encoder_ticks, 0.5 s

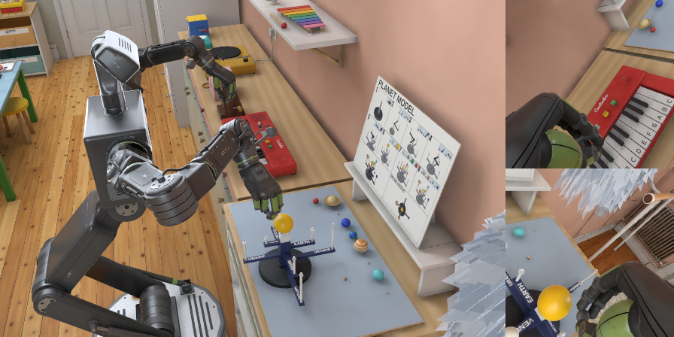R joints 140 69 -125 129 77 -108 117, 373 -369 1003, 2 0 -100, 39 -92 1, 7, tips 15 35 124, 25 57 125, 6 56 125, -10 42 56, -22 41 51. L joints 131 86 -109 125 95 -71 16, 389 312 1015, 0 0 -100, -91 42 0, 0, tips 15 -43 124, 24 -51 125, 5 -51 125, -10 -41 61, -22 -40 55. Torso joints 344. Base. Camera 134 -1364 1802, 17 82 -54, 97 -23 -5
3637,2828,623,3520,2926,824,3384,7,15,35,124,25,57,125,6,56,125,-10,42,56,-22,41,51,3543,3028,802,3465,3130,1245,2224,0,15,-43,124,24,-51,125,5,-51,125,-10,-41,61,-22,-40,55,344,0,0,2048

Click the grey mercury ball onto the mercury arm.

3552,2810,579,3547,2904,838,3548,0,17,48,120,22,50,123,5,50,122,-10,42,56,-21,41,51,3543,3029,802,3466,3130,1245,2225,0,15,-45,123,24,-49,125,6,-49,124,-10,-41,61,-21,-40,54,344,0,0,2048
